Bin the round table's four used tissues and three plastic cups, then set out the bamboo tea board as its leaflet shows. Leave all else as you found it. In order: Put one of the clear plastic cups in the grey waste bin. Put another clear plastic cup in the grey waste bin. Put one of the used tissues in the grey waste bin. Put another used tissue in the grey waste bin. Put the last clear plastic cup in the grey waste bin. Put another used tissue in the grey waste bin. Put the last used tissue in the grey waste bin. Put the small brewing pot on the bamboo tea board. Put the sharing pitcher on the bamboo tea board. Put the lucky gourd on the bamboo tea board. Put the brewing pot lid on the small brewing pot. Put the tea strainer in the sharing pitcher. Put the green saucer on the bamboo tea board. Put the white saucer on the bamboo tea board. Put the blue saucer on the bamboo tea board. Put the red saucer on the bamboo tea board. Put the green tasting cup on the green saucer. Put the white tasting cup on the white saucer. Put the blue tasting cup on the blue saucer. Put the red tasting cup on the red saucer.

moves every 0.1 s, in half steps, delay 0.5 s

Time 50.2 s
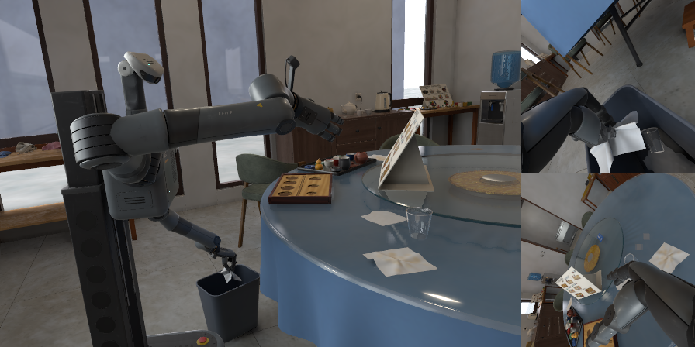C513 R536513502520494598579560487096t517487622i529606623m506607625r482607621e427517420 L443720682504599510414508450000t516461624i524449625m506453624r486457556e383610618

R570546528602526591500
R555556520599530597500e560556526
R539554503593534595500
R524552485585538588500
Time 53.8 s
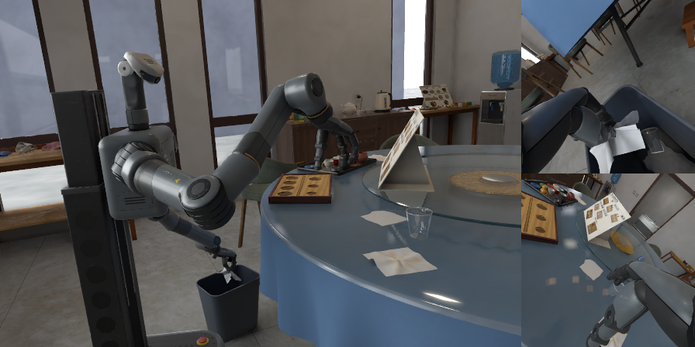C513 R542550498500600500583500556096t517487622i529606623m506607625r487548599e465553438 L443720682504599510414508450000t516461624i524449625m506453624r486457556e383610618

R515520483500506502500t500510502i499491501m500490500 Lt504475489i499510495m500506494r500502504
R527538471500514500500t500510501i499489501m500488500 L502492500t501499498i501492500m500490499r500502507
R539556466500524500500t500512501i499488500m500488500 L504470497500504500500t501511500i501491499m500482500r500500507
R548572461500530500500t500512500i499489500m500488500 L504444497498508500500t500515501i501485500m500483501r500500506e465496474
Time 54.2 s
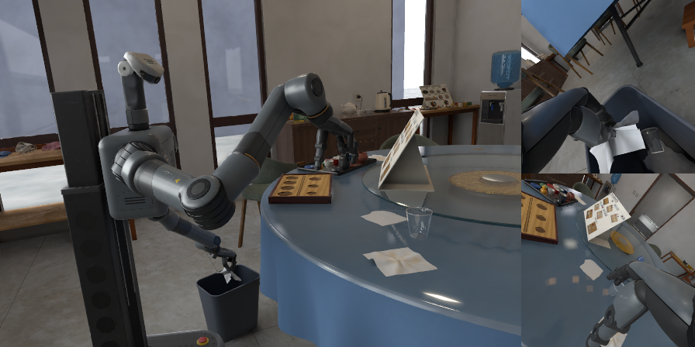C513 R542550498500600500583500556096t517487622i529606623m506607625r487540568e465553438 L443720682504599510414508450000t516461624i524449625m506453624r486457556e383610618

R556586449500532500500t500511500i499489500m500488500 L504422497498510500500t500513501i501489500r500501504e455490476
R560594438500534500500t500511500i499488500m500488500 L508404497498512500500t500505500i501494500m500497500e446482486
R561594436500534498500t500512500i499489500m500489500 L511388496496514499500i500499500e440474497
R558592442500536498500t500507500i500498500m500497500 L513376495494514499500t500499500i500501500m500501500
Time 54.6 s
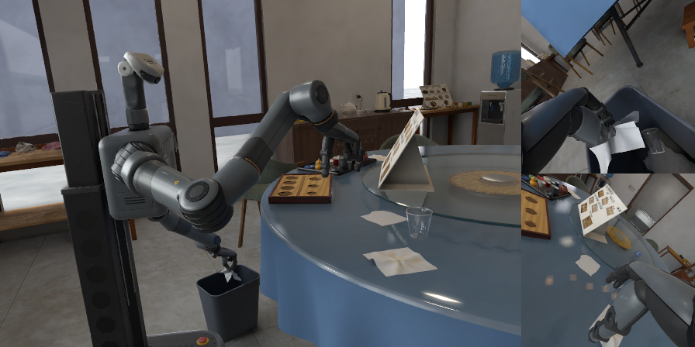C513 R548557493499600500588500547078t517499624i528593625m506594625r487540567e464556437 L444717682504599510413508451002t517461622i524443625m506443623r487459563e381610616

R554586451498540498500t500498500i500499500m500499500 L517366495494516501500
R548576463498538498500t500501500i500498500m500497500 L520364496496516501500
R539564468500530498500t500508499i500495499m500495499 L522364498496514501500
R530552474500518498500t502526495i499487498m500488497r500500497 L524366500494512501500
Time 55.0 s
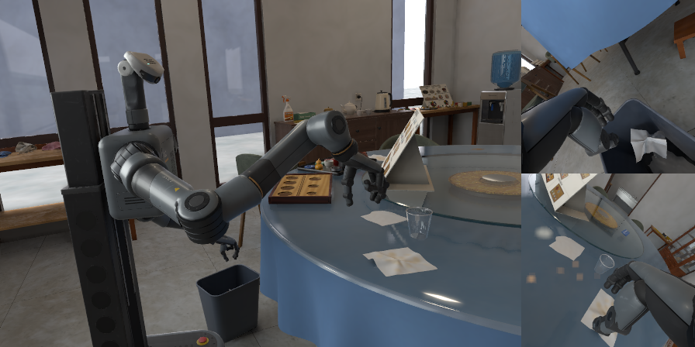C513 R561577480499600501597501523049t517513624i526578625m506579625r487540567e462562437 L445696682505600508409507459024t517473623i525433625m506433624r487460567e369607612

R521542480498510498500t500501500i500499500m500499500r500500501 L528364499494512501500e484472544
R512528488i500503501m500503501r500500501 L531364500496512503500
R505512495 L531368502498510502500
L535368504499508504500
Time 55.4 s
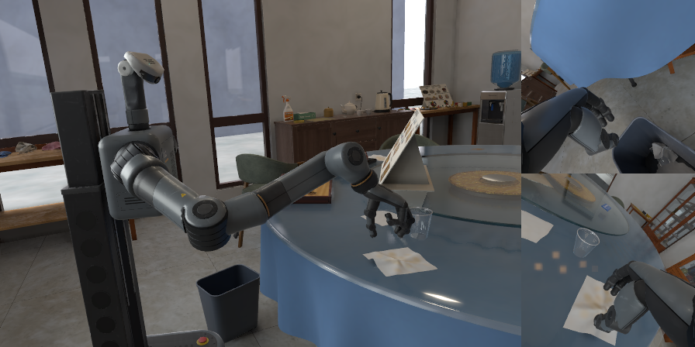C513 R571594471499600501600501497042t517517624i526575625m506575624r487540567e464567442 L449667681505600504405506468022t517473623i525434625m506434624r487460567e359599617

Ri500501500 L538370505499506504500
L540370507499504504500
L540368507499504504500
L538368507499504506500
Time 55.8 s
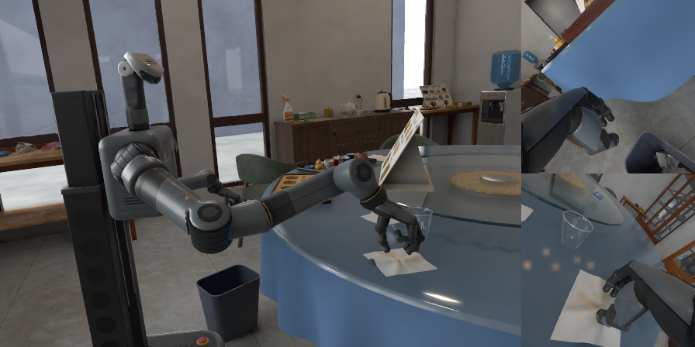C513 R574600468500600500600500493038t517520624i526574625m506574624r487540567e464569443 L456637682503600502403504476022t517472623i525434625m506434624r487460567e357593627

L534368508
L530370507500502502500
L523370506500502502500
L515376505
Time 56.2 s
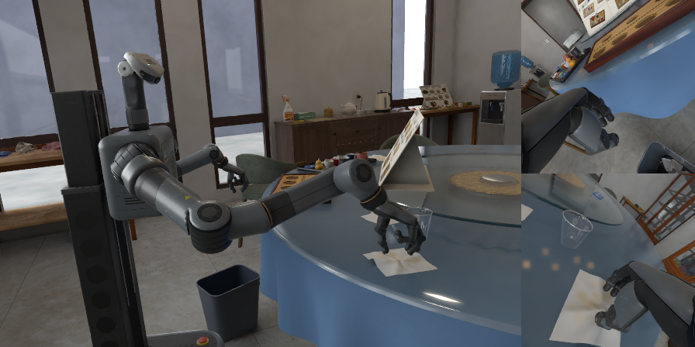C513 R574600468500600500600500493040t517518624i526575625m506575624r487540567e464569443 L463612683501600501402501479022t517472623i525434625m506434624r487460567e361588639

L509390504
L507404505498500498500
L505420505497500496500
L503436508
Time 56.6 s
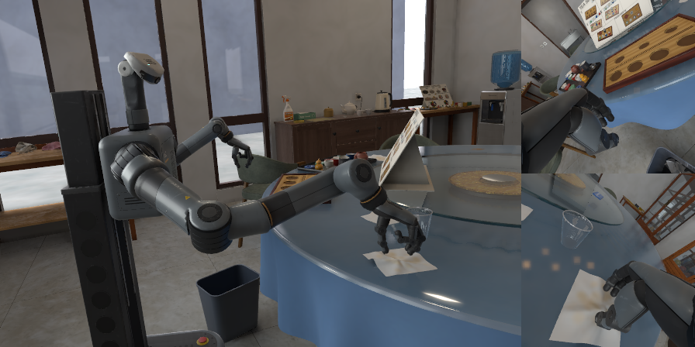C513 R574600468500600500600500493040t517518624i526575625m506575624r487540567e464569443 L471579685498600501402498481022t517472623i525434625m506434624r487460567e376577657

L502452510500500498500
L499468508
L499486504
hold
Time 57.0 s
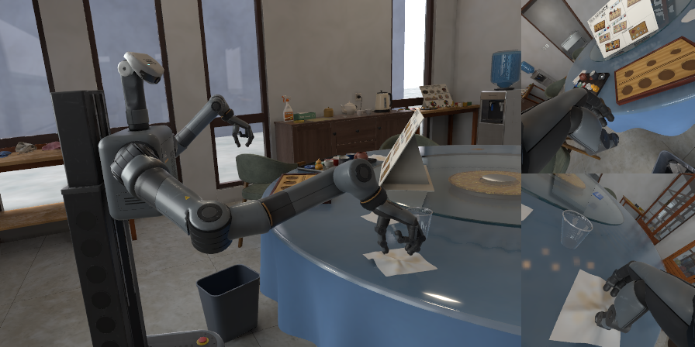C513 R574600468500600500600500493040t517518624i526575625m506575624r487540567e464569443 L473558685499600500402499481022t517472623i525434625m506434624r487460567e384567665

hold
R500502500
R501514504
R504530509
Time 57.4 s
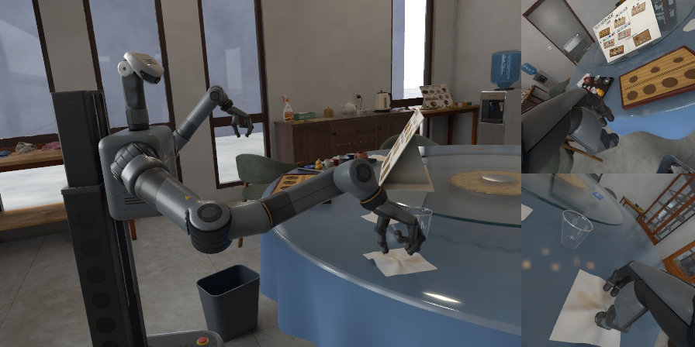C513 R574600468500600500600500493040t517518624i526575625m506575624r487540567e464569443 L473550687500600500402500481022t517472623i525434625m506434624r487460567e387563666

R504536511
R501532508
R500520502
Rt500502500i500498500m500499500
R500514500t500505500i499495500m500495500
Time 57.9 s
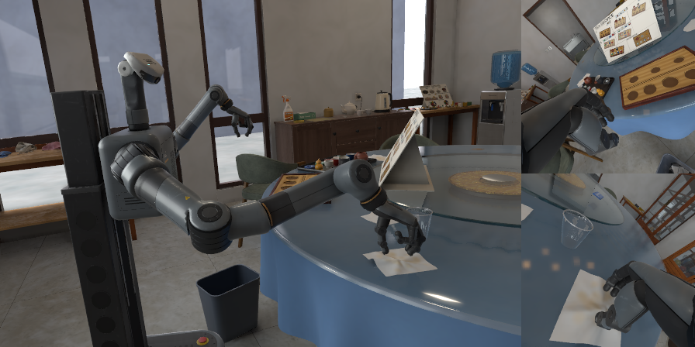C513 R574602469500600500600500493040t517518624i526575625m506575624r487540567e465570444 L473550687500600500402500481022t517472623i525434625m506434624r487460567e387563666

R500512500
Ri499495500m500495500
R500510498t501505500i499494500m500495500
R500508498t501505500m500495500
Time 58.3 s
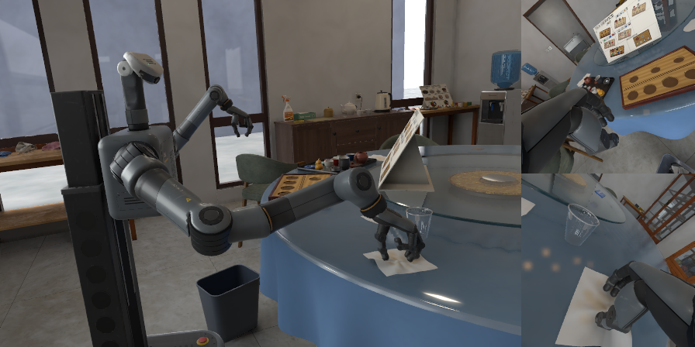C513 R575606470501600500600499493040t516518623i526575625m506575624r487540567e465571445 L473550687500600500402500481022t517472623i525434625m506434624r487460567e387563666

Rt501505500i499494500m500495500
Rt501505500i499494500m500495500
Rt501505500i499494500m500495500
R500506498t500506500i499494500m500495500
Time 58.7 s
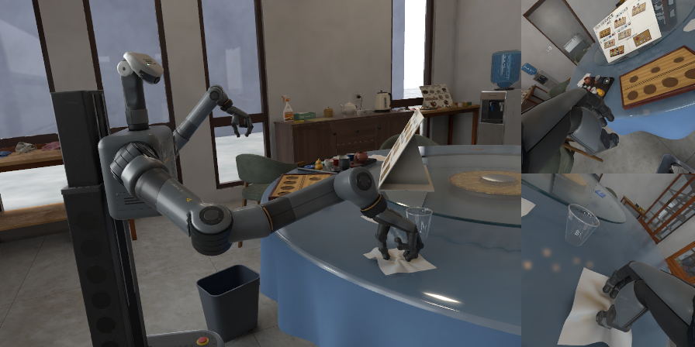C513 R575606470500600500600500493032t516521624i526570625m506569624r487540567e465571445 L473550687500600500402500481022t517472623i525434625m506434624r487460567e387563666

Rt500506500i499494500m500495500
Rt500506500i499494500m500495500
Rt500506500i499493500m500495500
R500508498t500507500i499493500m500495500
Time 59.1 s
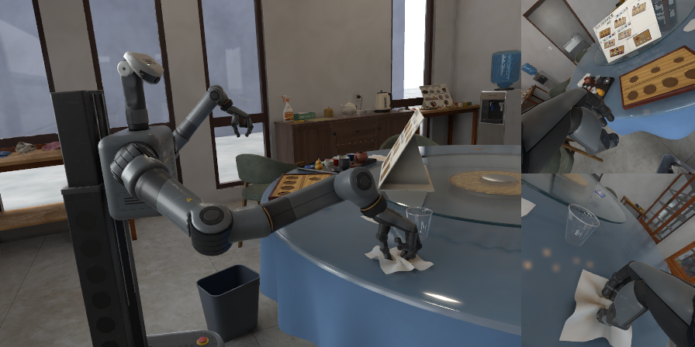C513 R575606470500600500600500493023t516525624i525564625m506564624r487540567e465571445 L473550687500600500402500481022t517472623i525434625m506434624r487460567e387563666

Rt500507500i499493499m500495500
Rt500507500m500495500
Rt501508499m500495500
R500508498t501509499m500496500
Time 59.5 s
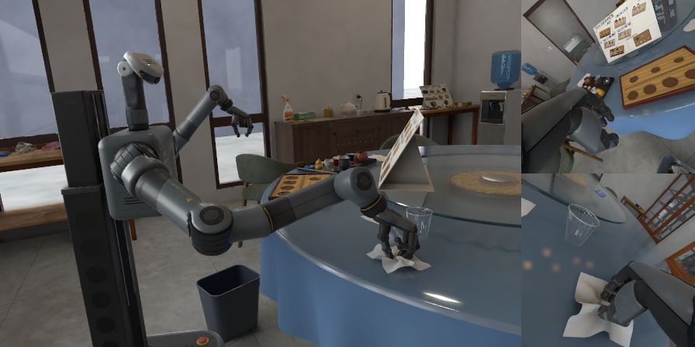C513 R575606470500600500600500493009t516531624i524556625m506557625r487540567e465571445 L473550687500600500402500481022t517472623i525434625m506434624r487460567e387563666

Rt501509498m500498499
Rt503525490i499488495m500490494r500500498
R502506498t506539480i498480491m500483489r500500497
Rt508545474i498476488m500479486r500500497
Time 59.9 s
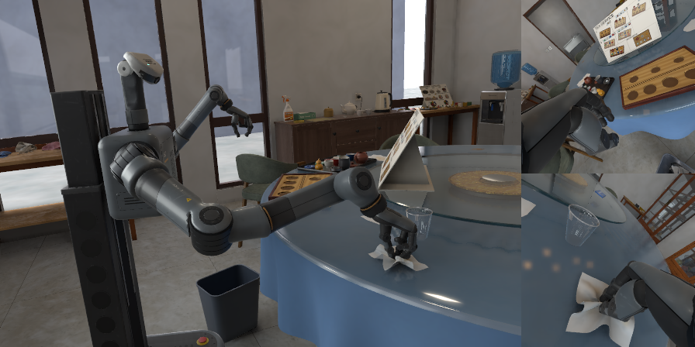C513 R575605470500600500600500493000t516536625i524550625m506550625r487540567e465571445 L473550687500600500402500481022t517472623i525434625m506434624r487460567e387563666

R500506498r500500497
Rr500500497
Rr500500497
Rr500500497
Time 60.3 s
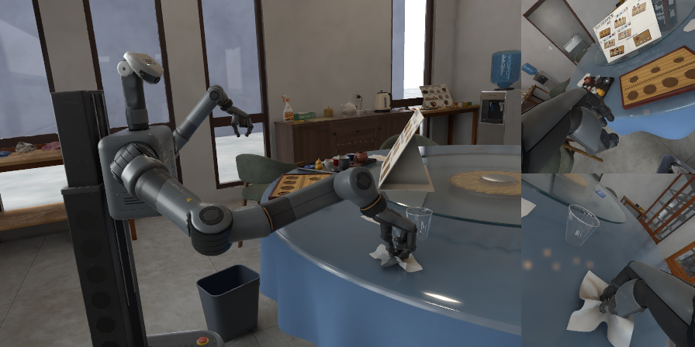C513 R575605470500600500600500493000t516538625i524551625m506549625r487540566e465571445 L473550687500600500402500481022t517472623i525434625m506434624r487460567e387563666

Rr500500497
hold
Rr500501498
hold
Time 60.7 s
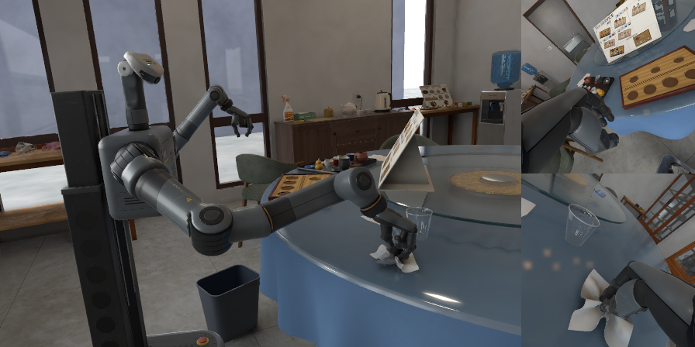C513 R575606470500600500600500493000t515539624i524550625m506549625r487540562e465571445 L473550687500600500402500481022t517472623i525434625m506434624r487460567e387563666

Rr500501499
Rr500501499
Rr500501499
Rr500501499
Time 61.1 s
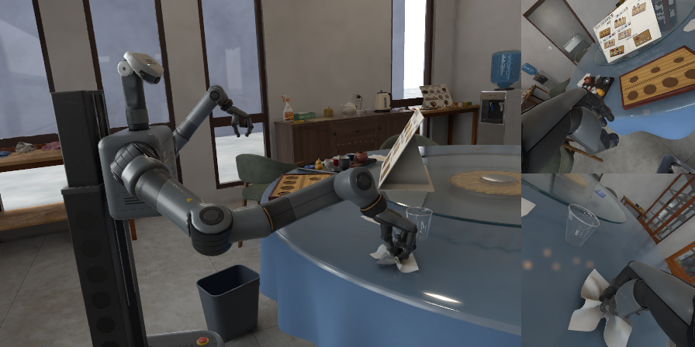C513 R575606470500600500600500493000t515539624i524550625m506549625r487540558e465571445 L473550687500600500402500481022t517472623i525434625m506434624r487460567e387563666

hold
hold
hold
hold
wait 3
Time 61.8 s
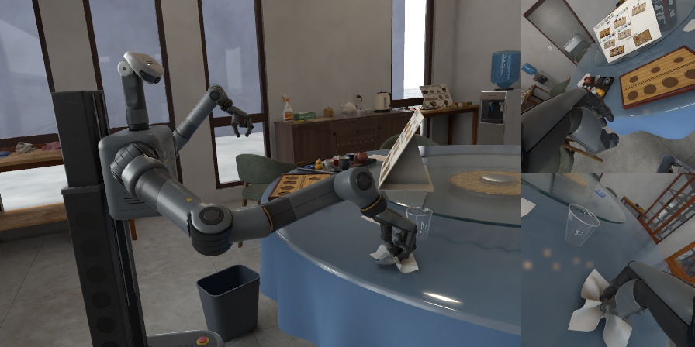C513 R575606470500600500600500493000t515539624i524550625m506549625r486543556e465571445 L473550687500600500402500481022t517472623i525434625m506434624r487460567e387563666

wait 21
R495484505
R486460515500498500500
R475438527500492498500
R459430540500486498500
R439428556500480500500
R423428567500474500500
R415430567500474500500
R412432563503478504500
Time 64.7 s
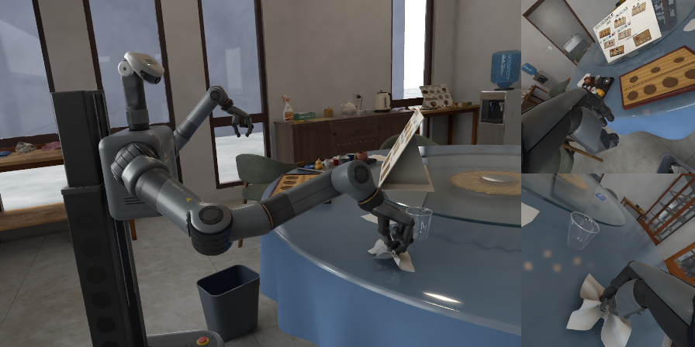C513 R572598473501600500600499495000t515539624i524550625m506549625r486543556e464570443 L473550687500600500402500481022t517472623i525434625m506434624r487460567e387563666

R417438556503484504500e491482483
R423446547501490504500
R434456541498494502500
R447466534
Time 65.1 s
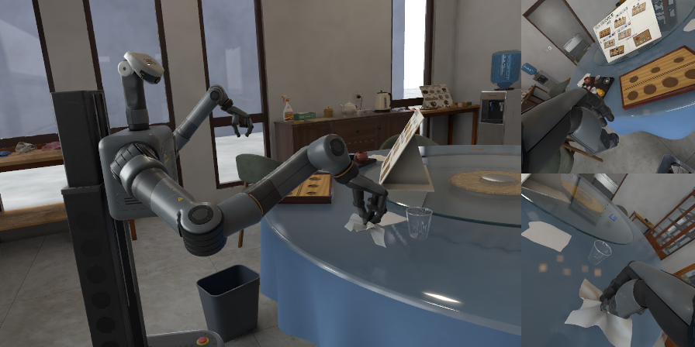C513 R556583487502600499599498512000t515539624i524550625m506549625r486543556e460568438 L473550687500600500402500481022t517472623i525434625m506434624r487460567e387563666

R460474528500498502500
R471480522
R486488513
hold
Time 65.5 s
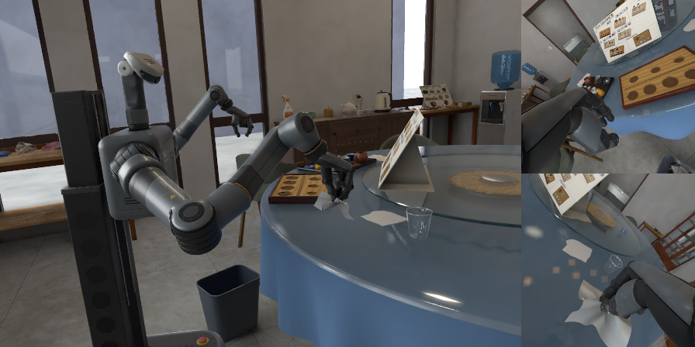C513 R540571497501600500598499521000t515539624i524550625m506549625r486543556e458565435 L473550687500600500402500481022t517472623i525434625m506434624r487460567e387563666

R500500500
hold
hold
hold
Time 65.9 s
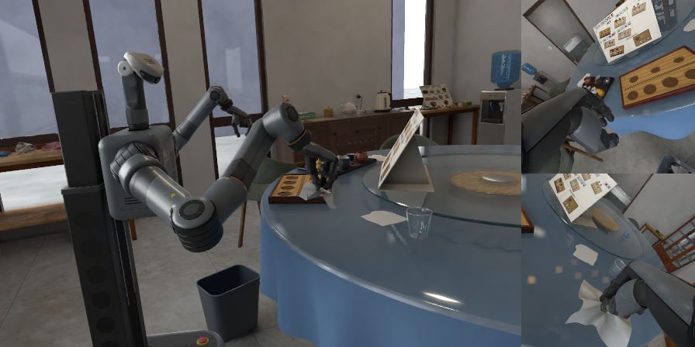C513 R533566502500600500598500522000t515539624i524550625m506549625r486543556e459564436 L473550687500600500402500481022t517472623i525434625m506434624r487460567e387563666

hold
hold
hold
hold
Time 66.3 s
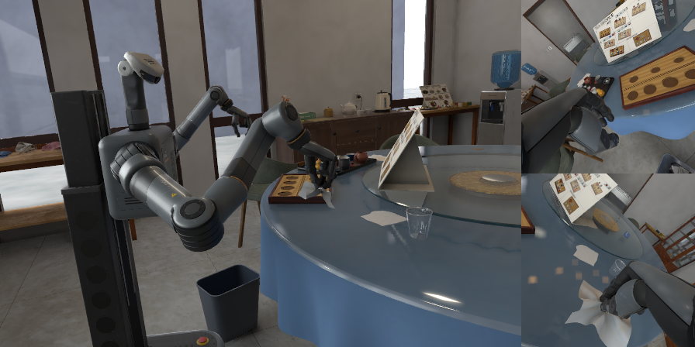C513 R533566502500600500598500522000t515539624i524550625m506549625r486543556e459564436 L473550687500600500402500481022t517472623i525434625m506434624r487460567e387563666

hold
hold
hold
hold
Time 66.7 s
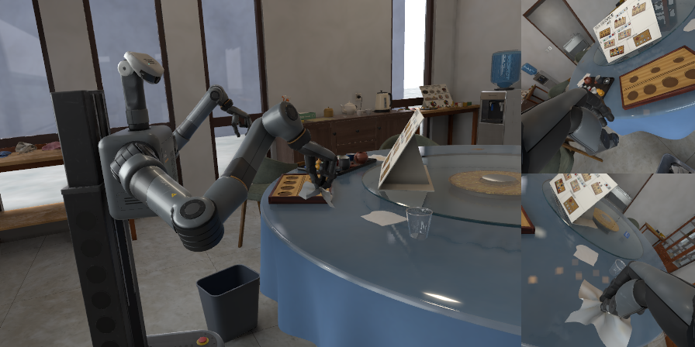C513 R533566502500600500598500522000t515539624i524550625m506549625r486543556e459564436 L473550687500600500402500481022t517472623i525434625m506434624r487460567e387563666

hold
hold
hold
hold
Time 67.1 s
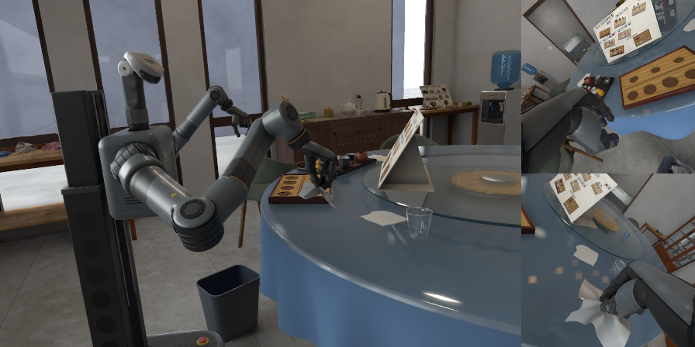C513 R533566502500600500598500522000t515539624i524550625m506549625r486543556e459564436 L473550687500600500402500481022t517472623i525434625m506434624r487460567e387563666

hold
B497500505
B492500515
B487500527
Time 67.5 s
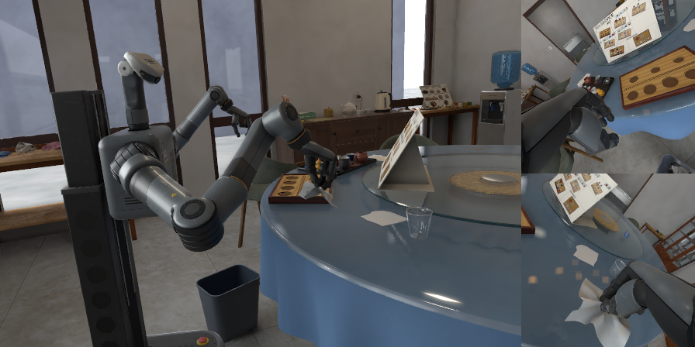C513 R533566502500600500598500522000t515539624i524550625m506549625r486543556e459564436 L473550687500600500402500481022t517472623i525434625m506434624r487460567e387563666

R496498503 L492498503 B481499539
R497498505 B476499548
B472499556
B468498561
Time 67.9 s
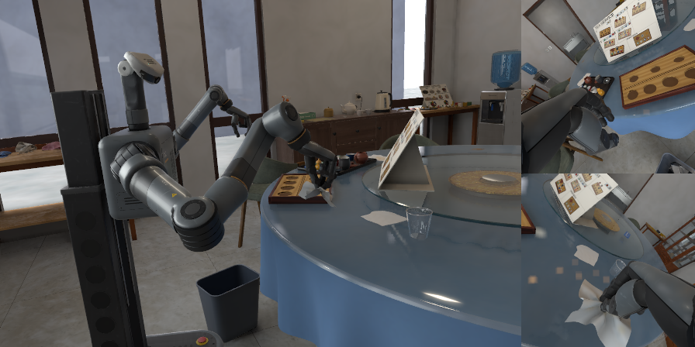C513 R533567504500600500597500523000t515539624i524550625m506549625r486543556e459564437 L470550688499600500402499479022t517472623i525434625m506434624r487460567e384563666

L498500498 B465498568
B462497573
R498498502 L496498500 B460497577
Rt508543475 B459497580
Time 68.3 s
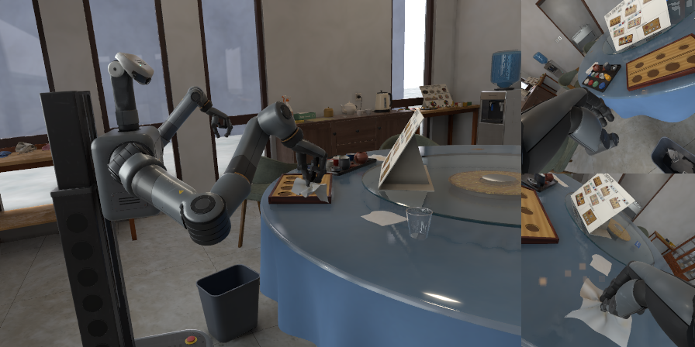C513 R526567523500600500593500536000t515539624i524550625m506548625r486543556e463564446 L439550697500600500406500466022t517472623i525434625m506434624r487460567e357563663

B459497580
R511502498497502497500 B503500491
hold
R506502491
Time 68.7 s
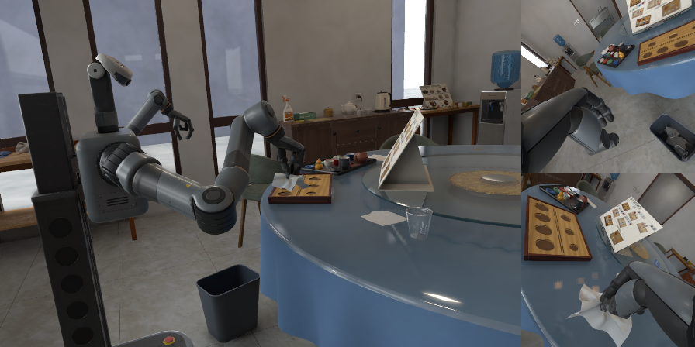C513 R511567550501600499584500555000t515540624i524550625m506548624r486543556e466564462 L387550701500600499415500447022t517472623i525434625m506434624r487460567e315563650

hold
R493494503500500500500
hold
hold
